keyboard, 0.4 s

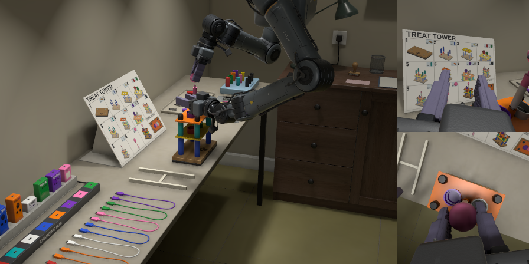R -11 602 2058, -33 94 -6, -19 -1 98, 36. L -52 646 1921, -72 0 70, 70 0 72, 36. Base. Camera 926, 0 37 93, 100 0 0

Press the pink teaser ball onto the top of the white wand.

R> d1 f3 s1 x36
